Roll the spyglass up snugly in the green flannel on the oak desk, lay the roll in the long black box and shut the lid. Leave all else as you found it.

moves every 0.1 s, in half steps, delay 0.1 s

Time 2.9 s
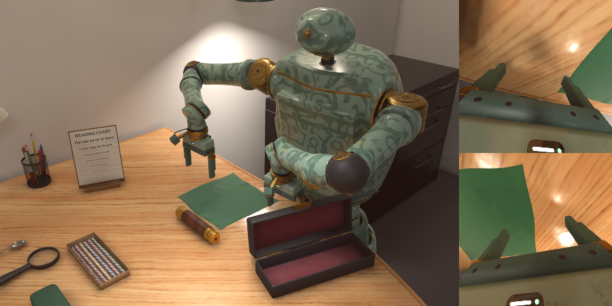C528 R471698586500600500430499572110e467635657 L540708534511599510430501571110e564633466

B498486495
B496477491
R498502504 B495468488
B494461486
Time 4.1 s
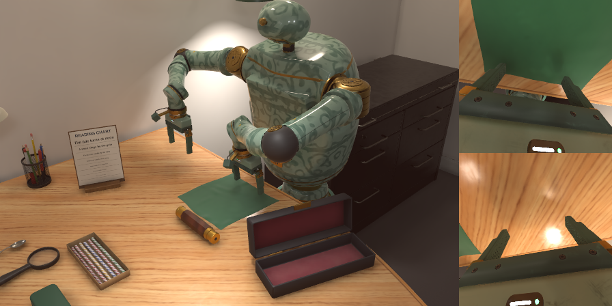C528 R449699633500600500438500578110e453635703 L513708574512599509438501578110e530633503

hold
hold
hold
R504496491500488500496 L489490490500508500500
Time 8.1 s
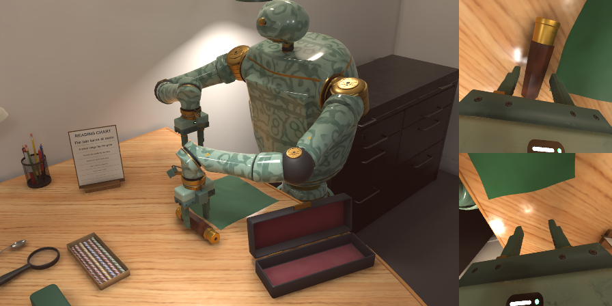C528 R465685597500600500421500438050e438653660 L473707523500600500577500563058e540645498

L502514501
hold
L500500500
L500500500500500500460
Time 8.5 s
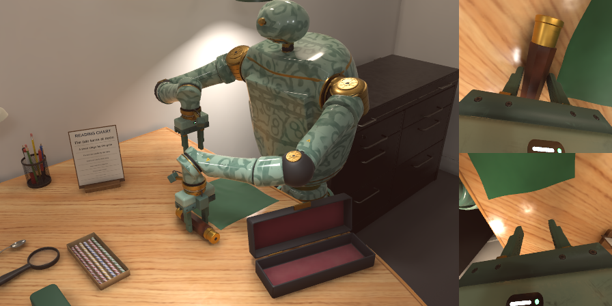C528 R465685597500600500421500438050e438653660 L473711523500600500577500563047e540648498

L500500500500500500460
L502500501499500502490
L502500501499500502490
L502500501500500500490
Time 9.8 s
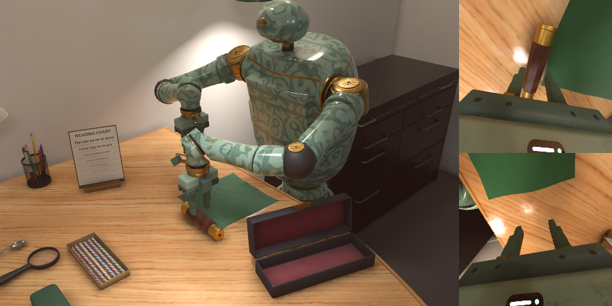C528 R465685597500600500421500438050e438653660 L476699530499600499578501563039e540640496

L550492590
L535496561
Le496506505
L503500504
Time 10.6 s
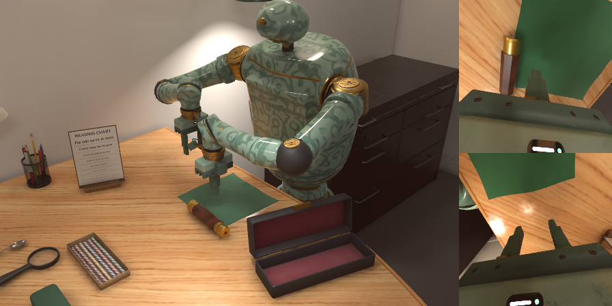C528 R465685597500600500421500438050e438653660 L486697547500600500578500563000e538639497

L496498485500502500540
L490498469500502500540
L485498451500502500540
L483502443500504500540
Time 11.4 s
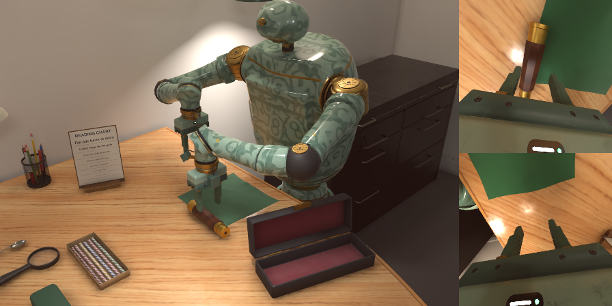C528 R465685597500600500421500438050e438653660 L481700531500600500580500559065e543641494

L500544500
L499532502499500502489
L500520500
L502510501
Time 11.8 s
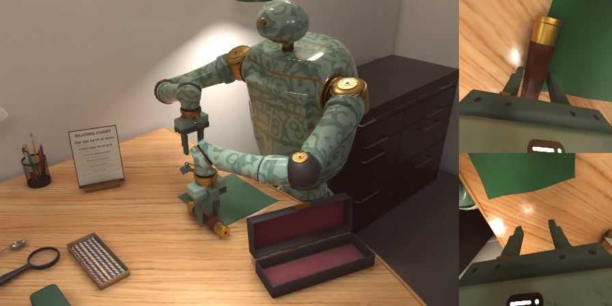C528 R465685597500600500421500438050e438653660 L480709530500600500581500559047e544647495

L502504501
hold
hold
L500500500500500500460
L500500500500500500460
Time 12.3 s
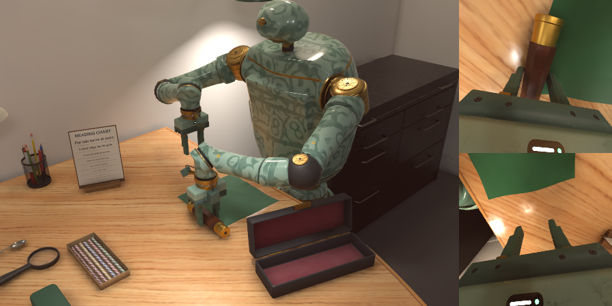C528 R465685597500600500421500438050e438653660 L480711530500600500581500559047e544648496

L502498501500500500462
hold
hold
hold
L501482503
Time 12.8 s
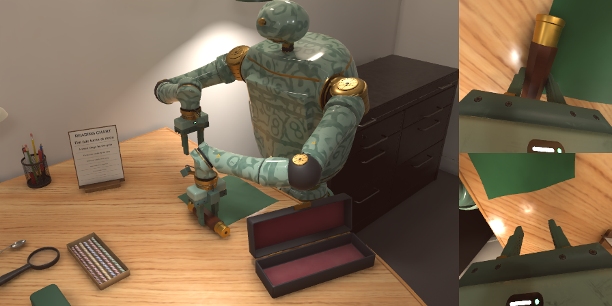C528 R465685597500600500421500438050e438653660 L481711530500600500581500559038e544648496

L503462504
L507446514
L512438530
L525454560500498500500
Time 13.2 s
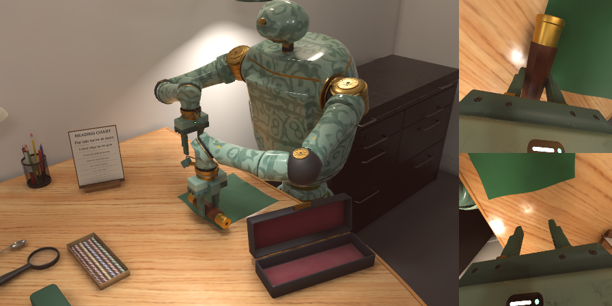C528 R465685597500600500421500438050e438653660 L481702532499600500581500559038e543644494

L537474586501496498500
L542486597
L541494597501498498500e466496526
L533508580500496500500e469510528
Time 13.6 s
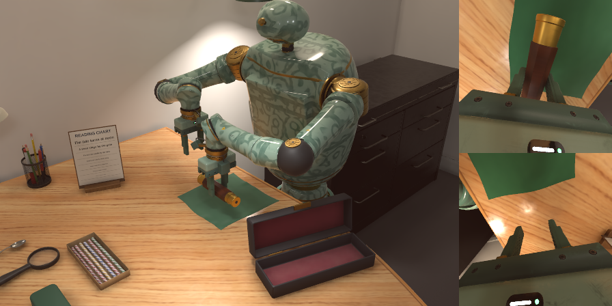C528 R465685597500600500421500438050e438653660 L489697551500600500579500561038e539638496

L525522560
L513530533
L506530512
L502518501
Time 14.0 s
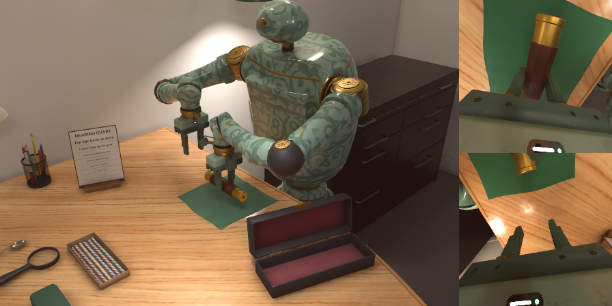C528 R465685597500600500421500438050e438653660 L493703561500600500578500562038e534642501

hold
L500498500
hold
L500500500
L499510502
L499522502
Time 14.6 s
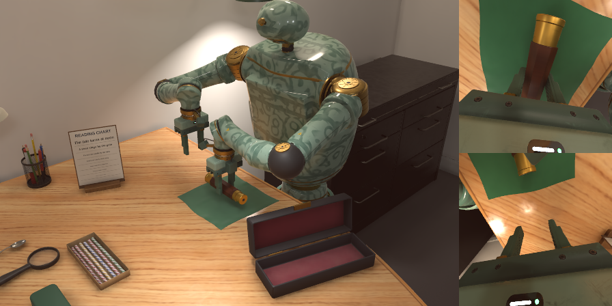C528 R465685597500600500421500438050e438653660 L493705561500600500578500562038e534644502

L501528503
L500526504
L499514502
L500502500
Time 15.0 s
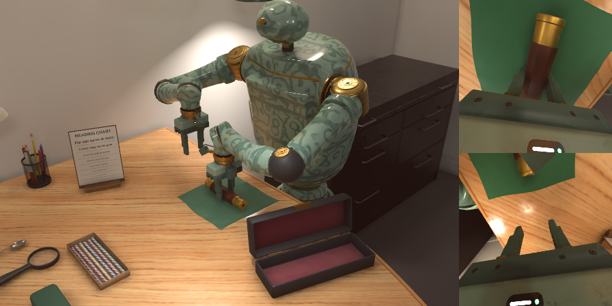C528 R465685597500600500421500438050e438653660 L493710562500600500578500562038e534648503

hold
hold
R515504501500500500497 L502496501500500500522
R530510501500500500493 L502490501
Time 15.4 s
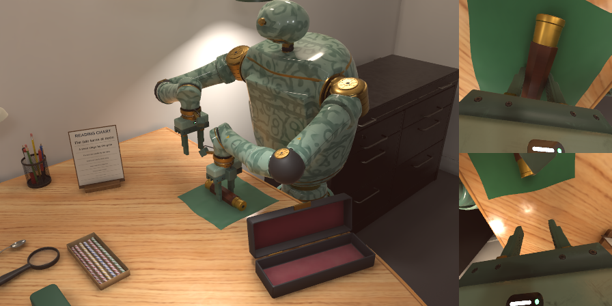C528 R466685597500600500421500438050e438653660 L493711562500600500578500562038e535648503

R548516501 L500478500
R563522499500500500495 L502464501
R572524498 L515450501
R577524501500500500495e513528453 L530444501500500500488
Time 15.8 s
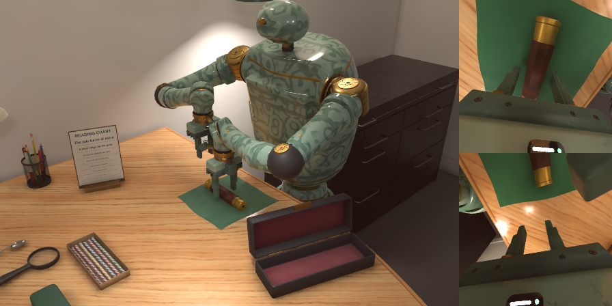C528 R477690597500600500421500438038e438655655 L494705562500600500578500562060e534645502

R576526498e517532450 L556462502
R573532495 L581488503501500498490
R565540484 L590500502e530502474
R553546476 L590504502500500500493e529506481
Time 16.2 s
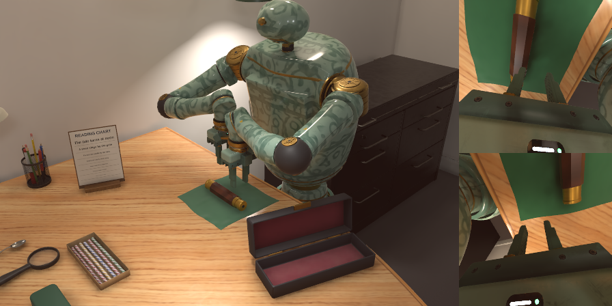C528 R494697596500600501421500438033e442661643 L507698562500600500578500562039e537638497

R535546477e532542480 L576512503e525510485
R522542482e522530495 L563522503e519518492
R510538489e516526508 L540534504e517532497
R504528497498500499500 L517542501
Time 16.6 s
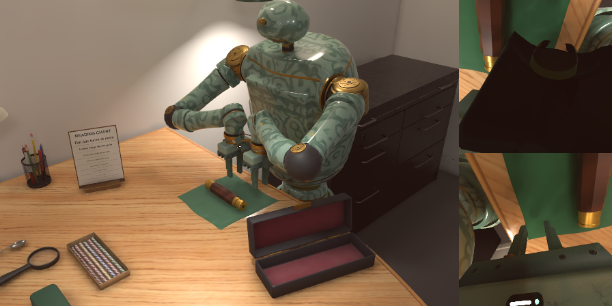C528 R501707591500600501421500438033e448670637 L523702563499600500578501562032e543641494

R500514500 L506540501
L502532501
R500500500 L500518500
hold
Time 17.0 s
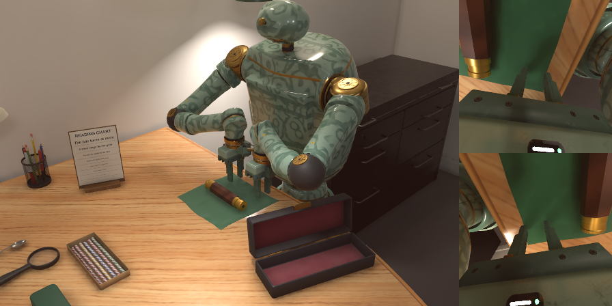C528 R501710591500600500421500438033e450673639 L524710563500600500578500562032e546648494

hold
hold
R502502501 L501502498
R502508501 L504508497
R502512501 L503512499
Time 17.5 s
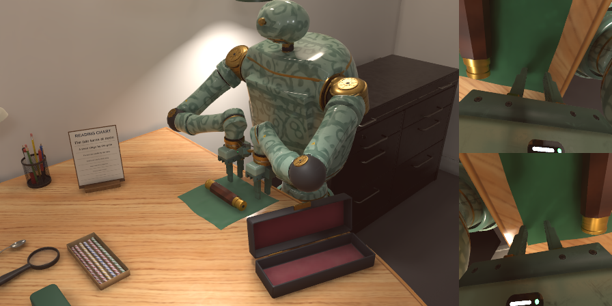C528 R501711591500600500421500438033e450673639 L524711562500600500578500562032e547649494

R500510500 L502510501
R500508500 L500508500
R500506500500500500497
R500506500500500500496
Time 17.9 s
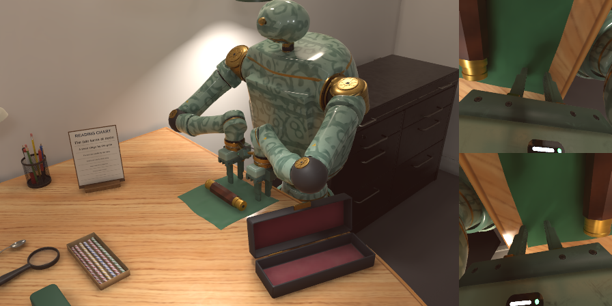C528 R501712591500600500421500438033e451675640 L524712562500600500578500562032e548650494

R500504500 L500504500
L500502500
R499502502500500500503
hold
R500502500
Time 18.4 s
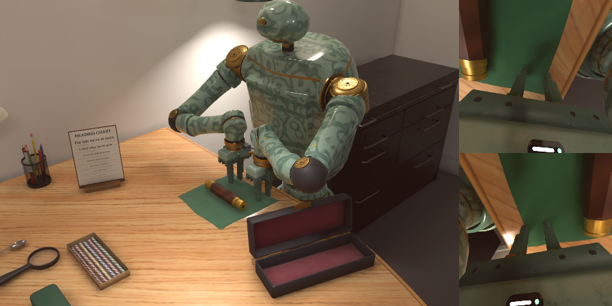C528 R501712591500600500421500438032e451674640 L524712562500600500578500562032e548650494

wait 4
R496502498500500500497 L497502496500500500497
R494502495500500500490 L494502495500500500490
R490502493500502500490 L490502493
R490502493500502500490 L491502491498500499490
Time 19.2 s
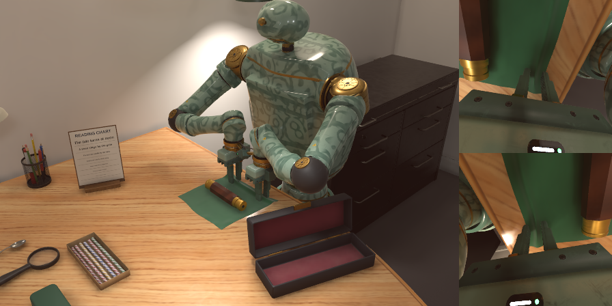C528 R500712591500600500422501438022e451674640 L524712562500600501578500562022e548650494

R492502494 L493502492
R492502494499500502494 L494502495499500502494
R494502495499500502494 L494502495499500502494
R495502497500500500495 L495502496500500500495
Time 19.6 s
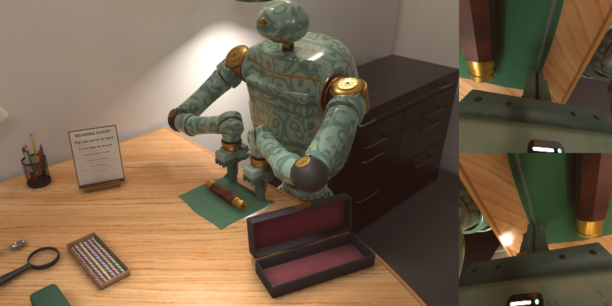C528 R498712589500600500421500439004e451674641 L522712560500600500578500562003e548649493

L496502498
R498502499
hold
hold
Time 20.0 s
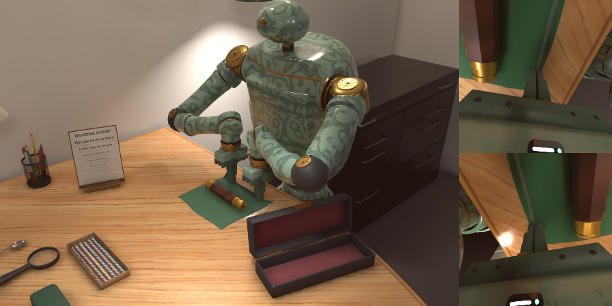C528 R498712589501600500421501439002e451674641 L521712560500600500578500562002e548649493

hold
hold
R490492493 L490492493
R480480486 L481480484
R472468480 L474468479
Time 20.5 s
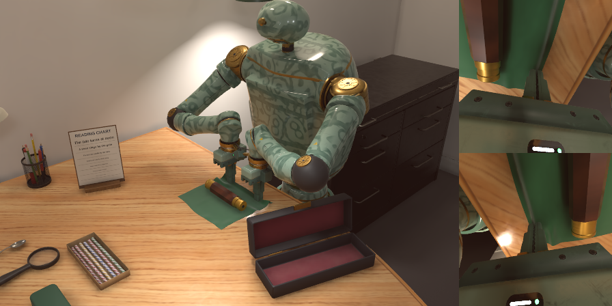C528 R496711588500600500421500439002e450673640 L520711559500600500578500562002e548648493

R469462477 L469460477
R468458474e481466480 L466456473
R466458473e483466481 L466456473
R464468472e488474488 L466468473
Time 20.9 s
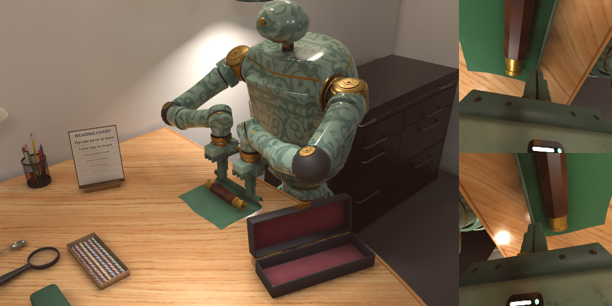C528 R489702582501600500421501439002e446666637 L513702553500600500578500562002e548641491

R464482472e494486493 L464482472
R465498475e502500496 L466498473
R469508477e505508498 L470508475
R477512483e509512500 L478512481
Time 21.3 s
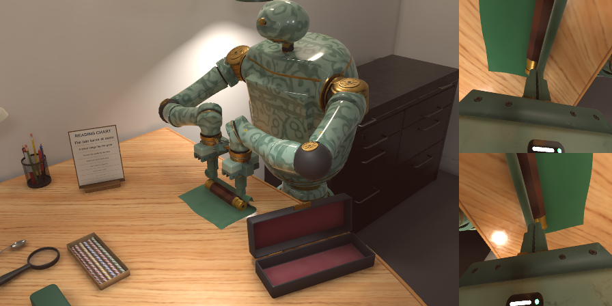C528 R481700576501600500421501439002e444663635 L505700547500600500578500562002e548638490

R485512489e509514500 L484512486
R492508494 L492508494
L498504499
hold
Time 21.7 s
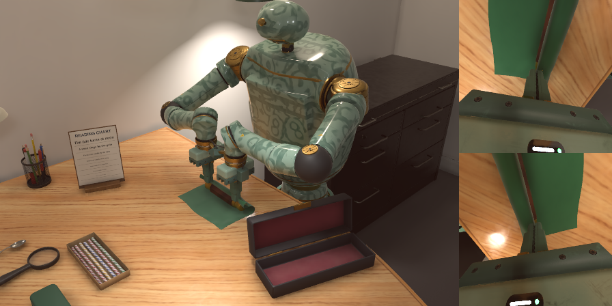C528 R478702574501600500421501439002e446665635 L502702545500600500578500562002e549640490

hold
R498500499 L498498499
R495500496502500501518 L495498496500500500518
R491500491 L491500491
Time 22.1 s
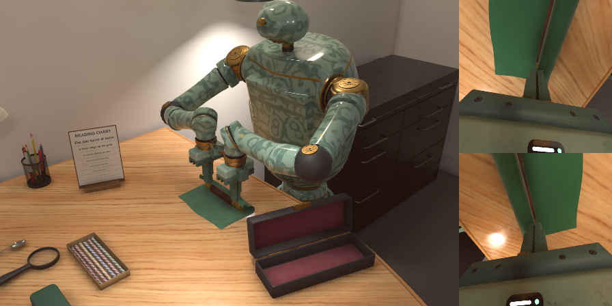C528 R478702573501600500421501439002e446665635 L502702544500600500578500562003e549640490

R485498489500500500535 L485498489500500500524
R482492487 L482492487
R484484488499500502510 L484484488500500500510
R497474496 L496472498
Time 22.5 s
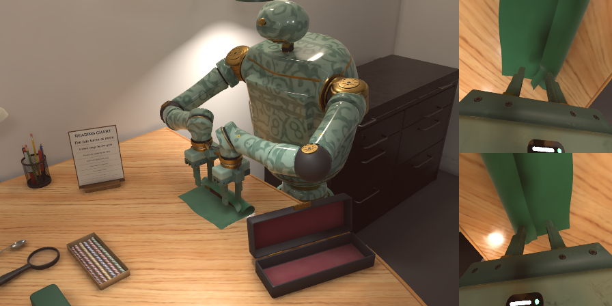C528 R475701571501600501421501439049e445664634 L498701542500600500578500562050e548639490

R512466508500500500504 L510466511499500502503
R540474523e492480494 L529474538
R565486535500500500504e499490493 L544488561500500500504
R573494537e502492487 L550496568
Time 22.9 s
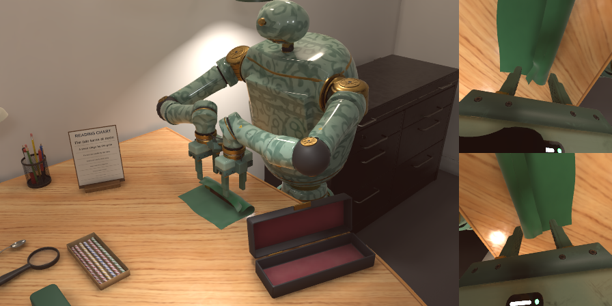C528 R480695574500600500421500439058e443659632 L502695547499600500578501562057e547635490

R569500537e503496484 L547500564
R551508528 L536508546
R530514516 L521514525
R514512507 L510512511
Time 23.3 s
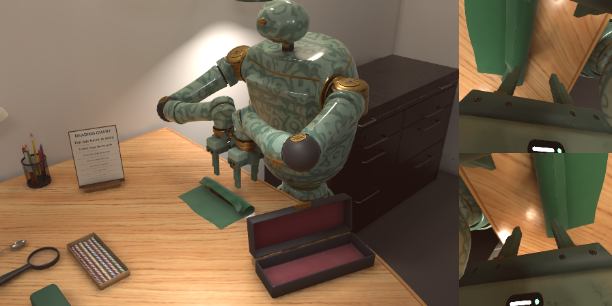C528 R493696580500600500421500439058e444659630 L511696559499600500578501562057e542634493

hold
hold
hold
R500512500 L500510500
R496522498 L497522496
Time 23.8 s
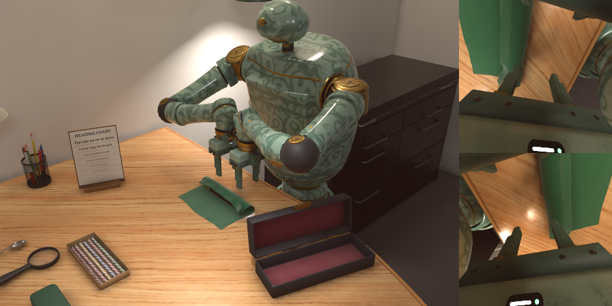C528 R494697581500600500421500439058e444660629 L511697559500600500578500562057e541635494

R486520491 L487520490e509528500
R477514483 L477514483e510522498
R474508476 L473508478
R472504476 L471504477
